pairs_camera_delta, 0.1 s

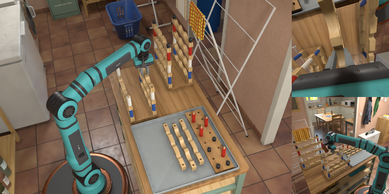R -6 -142 1861, 8 70 71, -95 26 -14, 23. Base. Camera 2300, -8 -70 -71

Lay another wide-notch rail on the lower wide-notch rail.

position x=+1 y=+0 z=+0 rotation rx=+0.0 ry=-0.1 rz=+0.0 grip=+16
